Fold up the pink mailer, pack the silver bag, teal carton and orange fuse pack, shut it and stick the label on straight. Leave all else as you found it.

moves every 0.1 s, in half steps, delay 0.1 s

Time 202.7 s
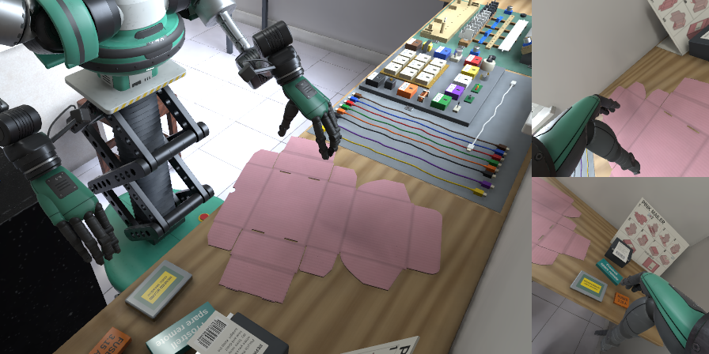C542 R429648378501600499578499438096t515488623i521606624m504606625r487607622l472604602e344562431 L525642438500600501422499562096t515512623i521394624m504394625r487393622l472396602e499642523

hold
R500492500e492504500 L500492500
R500476502e478508499 L498474502e484482495
R498458502498500498500e472502497 L498456502e472466493
R498448502e474492497 L496446502498500498500e470454495
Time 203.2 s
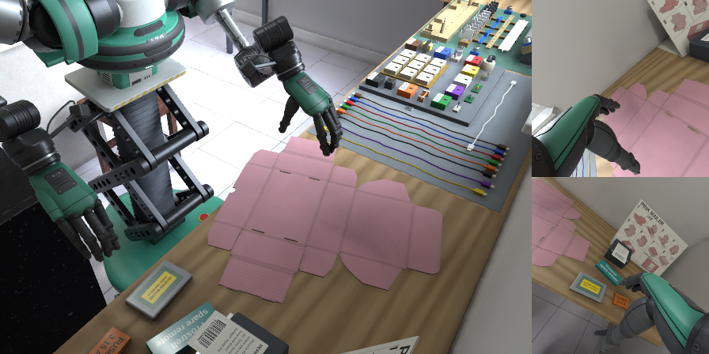C542 R429646378501600500578499438096t515488623i521606624m504606625r487607622l472604602e342563431 L526640438500600501422499562096t515512623i521394624m504394625r487393622l472396602e498640522

R498446500e480486495 L498446502e474450497
R500452500e486484493 L502454500500500500500e476452497
R502464500502500502500e490484492 L502466498e476456497
R502480500e496488488 L502482498502500502500e476466501
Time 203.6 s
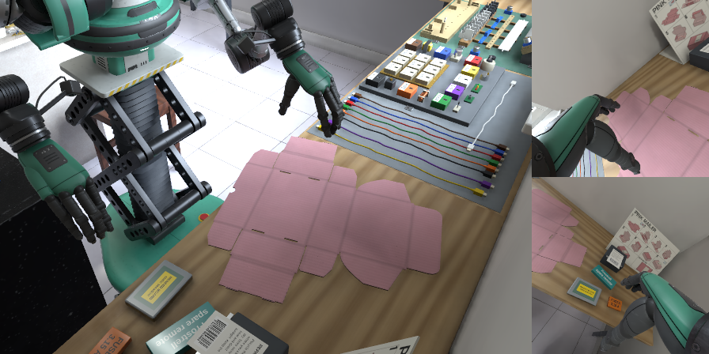C542 R428634378501600499578498438096t515488623i521606624m504606625r487607622l472604602e337560431 L525627438500600500422500562096t515512623i521394624m504394625r487393622l472396602e493629521

R502496500 L502498500e482486501
R500502500
hold
hold
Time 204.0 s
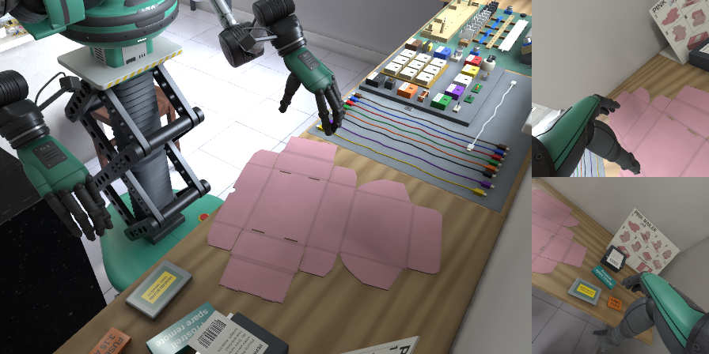C542 R428633378501600500578499438096t515488623i521606624m504606625r487607622l472604602e336559429 L525627438499600501422499562096t515512623i521394624m504394625r487393622l472396602e489625521

hold
B501497501
B504488507
B509478513
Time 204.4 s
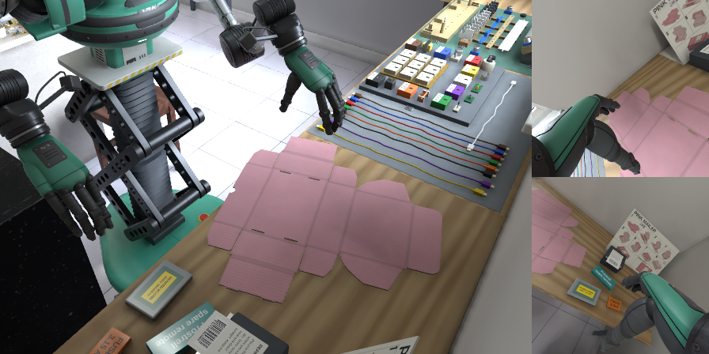C542 R429632378501600500578499438096t515488623i521606624m504606625r487607622l472604602e336559429 L525626438499600500422499562096t515512623i521394624m504394625r487393622l472396602e489625520

B511474515
B508481510
hold
hold
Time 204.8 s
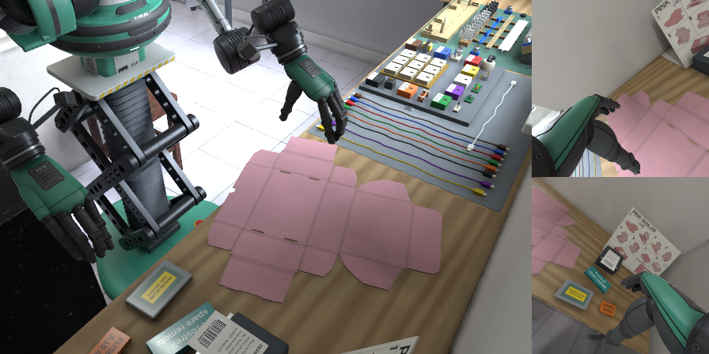C542 R431634367501600501580500441096t515488623i521606624m504606625r487607622l472604602e337559416 L525627430500600501420499559096t515512623i521394624m504394625r487393622l472396602e487625514

hold
R502494508
hold
hold
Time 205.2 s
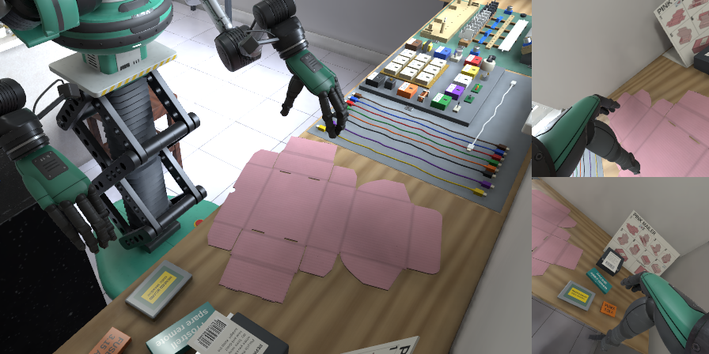C542 R432632370501600499580499441096t515488623i521606624m504606625r487607622l472604602e337559417 L526626434499600500420499559096t515512623i521394624m504394625r487393622l472396602e487625514

L498500496
hold
hold
hold
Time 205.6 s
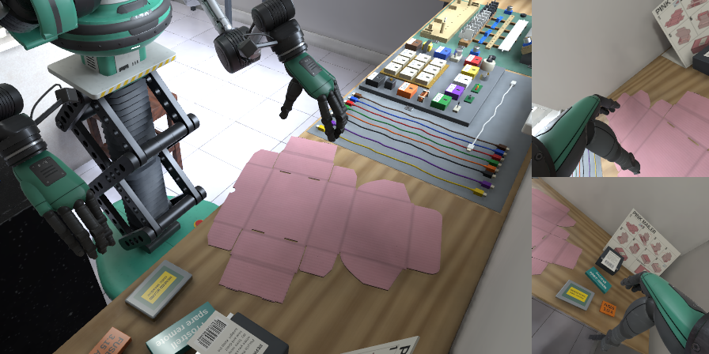C542 R431633369501600500580499441096t515488623i521606624m504606625r487607622l472604602e337559416 L526626433499600501420499559096t515512623i521394624m504394625r487393622l472396602e487625514

Rt505503501i500503499
Rt534524502i501513494m500508499r500503499
Rt557554489i503522488m500522494r499512496l498504497
Rt554581469i505532477m500536486r497525488l494507495
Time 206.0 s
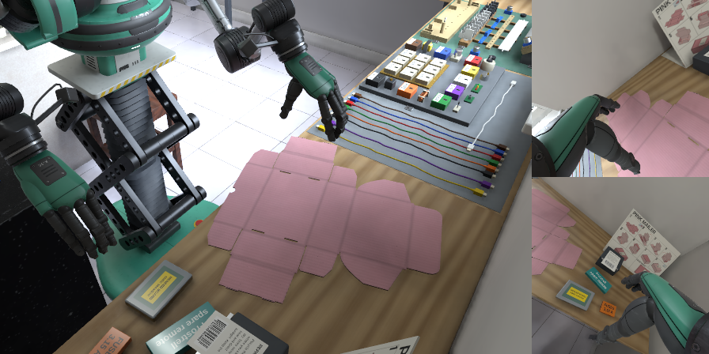C542 R432633369501600500580499441096t524493625i521609623m504608625r487607621l472604602e337559417 L526626433500600501420499559096t515512623i521394624m504394625r487393622l472396602e487625514

Rt517590453i505526479m500533484r496528483l491513489
Rt486568460i503515486m501522486l490516486
Ri501506493m501512489r498510492l493512489
Rt487513493i500501499m500504495
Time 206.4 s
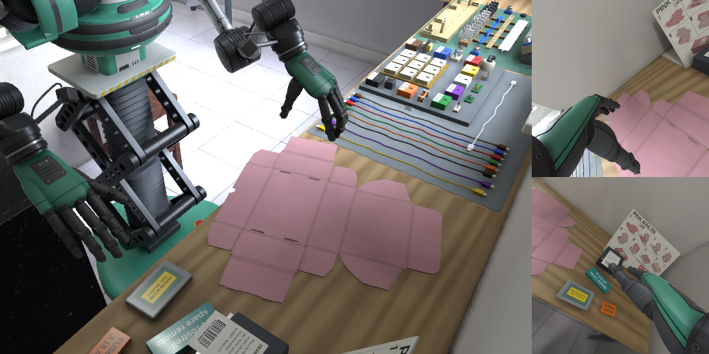C542 R432632369501600500580499440033t566595579i526638603m504648608r484637605l463617593e337559417 L526626433499600501420499559096t515512623i521394624m504394625r487393622l472396602e487625514

Rt495499504i501498502m500477515r500491507
Rt493489513i502487511m500420517r502451519l503476514
Rt484483516i503477516m501393480r506408496l511434510
Rt474482514m501417443r507411451l517419477
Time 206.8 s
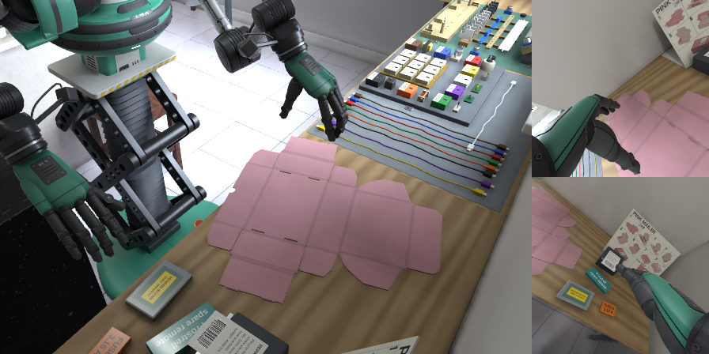C542 R432633369501600500580499441006t557594585i528630610m504600626r484611619l462608598e337559417 L526626433499600501420499559096t515512623i521394624m504394625r487393622l472396602e487625514

Rt478490507i501489506r504446441l512443454
Rt485495501i500496501l508480456
Ri500493502m500501492
Ri501499499r500501494l501501493
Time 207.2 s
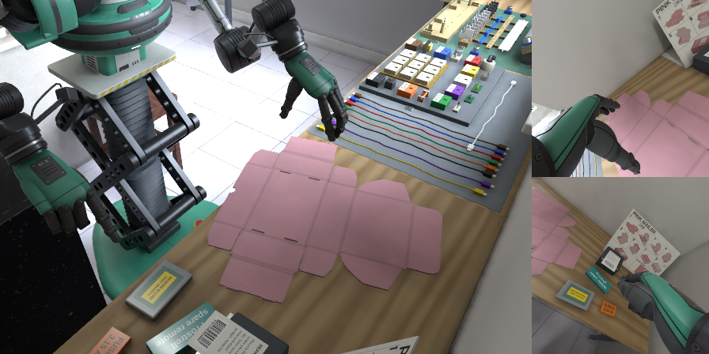C542 R431633369501600500580499440000t533586599i528611622m505540567r490536565l477537561e337559417 L526626433500600501420499559096t515512623i521394624m504394625r487393622l472396602e487625514

R512504504502504502500t500498499i501502498 L504508510500498500500t500495501i500505501m500506500r500506500l500504502e510504512
R534512513504510504500i501505497 L513522527502496500500t500489501i500511501m500511500r500511500l500508504e525510533
R561524522504516506500t499499499i500504497 L524542545504492500500t500489501i500512501m500512500r500512500l500508504e542514558
R583534527502516506500t500499500i500504497 L536560563506490502500t500487500i500512500m500512500r500512500e555514582
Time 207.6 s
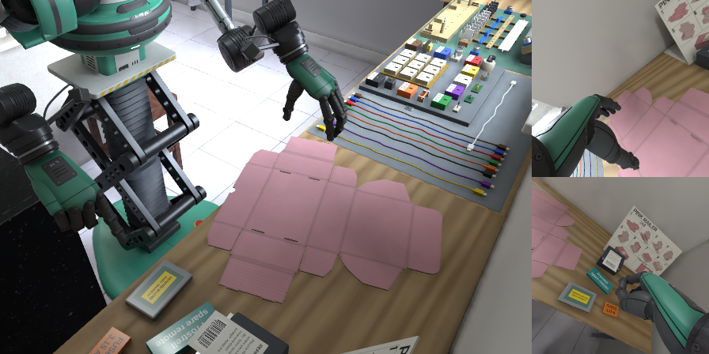C542 R436634371499600502577502437000t533580596i529606624m505541564r490537559l478538554e339562414 L527629436500600502418499558087t515505624i521403626m504401625r488401622l472401605e489626517

R595540526500514502500t500498499i500504497 L541572576506488502500t500488500i500511500m500512500r500512500l501506503e556512596
R597544524498508498500t500499499i501504497 L541574582506486502500t500488500i500511500m500512500r500512500l501509503e535518591
R597546524496502496500i501504497e585640485 L541574584506486502500t500487500i500511500m500512500r500512500l500514502e511524580
R595548524492498494500i501504497 L541574584508486502500t500488500i500512500m500512500r500512500l500515501
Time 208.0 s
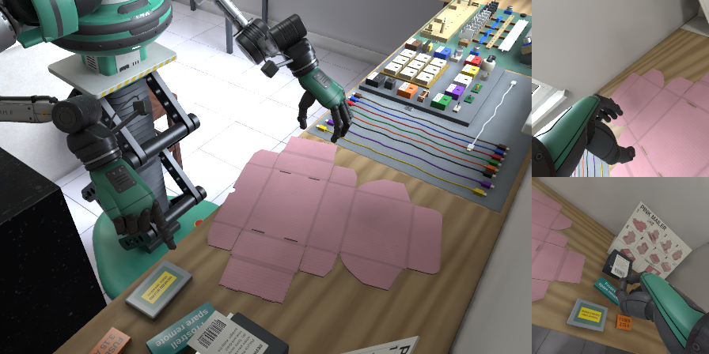C542 R455644376498600503571503430000t533578595i528606624m505541564r490537559l478538554e351594404 L536645453498600506413496549059t515490624i521416626m504416625r488416622l473410609e499630536

R595550524490496492500i500504497 L541576584508486502500t500499500i500503500m500503500r500506500l500508500
R595554524488494490500i500504497 L541578582506486502500t500493499i500504499m500502499r500505500l500506500
R595556522486490487500i500504497 L541580580506486502500t500501500i500502500m500502500r500502500l500502500
R593558519487488485500i501504497 L539584576508486500500t500497500i500505500m500505500r500503500l500503500
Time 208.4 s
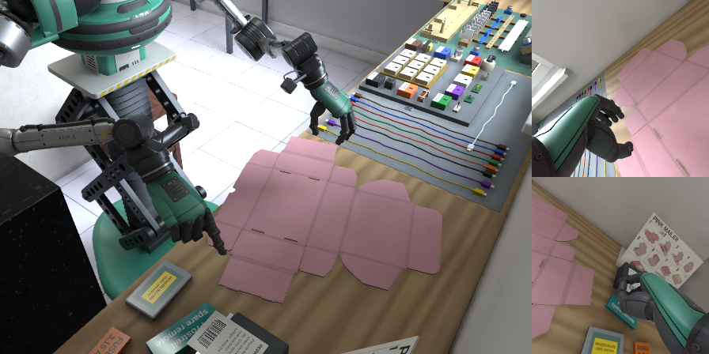C542 R476655381504600497573495432000t533578594i528606624m505541564r490537559l478538554e369614405 L544661471496599510409492540043t515482624i521424625m504423625r488425622l473423609e497635551

R591560519487490485500i501504497 L534578565508488500500t500498500l500502500
R589560519487490485500i501503497 L526562549506490500500t501486498i500506499m500502499
R587564519487490485500 L517542531t500499500i500501500m500501500
R581572517488492488500i500502498 L507520514t500495500i500503500m500502500
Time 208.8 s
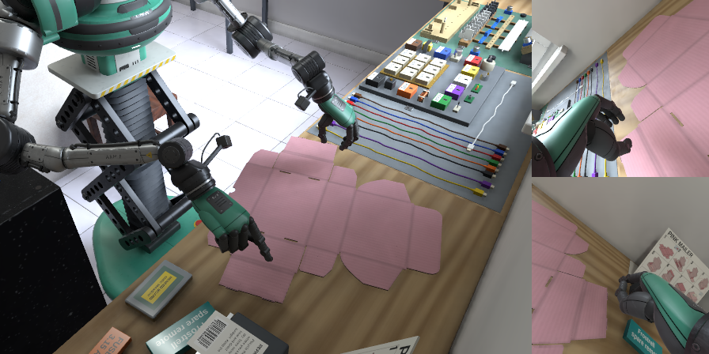C542 R495668385514598489576482438000t533578594i529608623m505541564r490537559l478538554e383625410 L550676484494599515406490532031t516475624i521430625m504427625r488427622l472425609e495638561

R570572515490494488500e555530530 L502504504500498500500t499505501i500498501m500500501
R552562508490494488500 L498498500i500498500
R532544505490494490500
R512520502
